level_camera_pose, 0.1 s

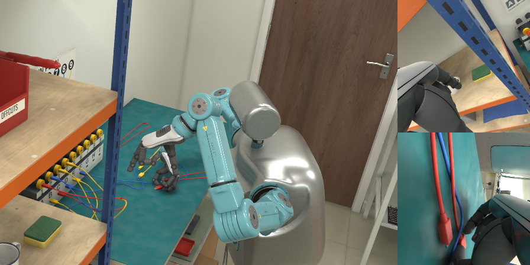R 11 1156 1732, -48 73 -49, 71 0 -70, 12, tips 17 28 107, 17 66 108, 6 43 74. L -14 728 1176, 0 100 0, 100 0 9, 72, tips 15 12 123, 16 -105 124, 6 -44 74. Base. Camera 1938, 7 46 89, 99 -14 0
R503789683452573451571500430012t500500500i500500500m500500500 L497682544500600500600500509072t500500500i500500500m500500500 B500500500

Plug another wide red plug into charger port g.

Rt501501500
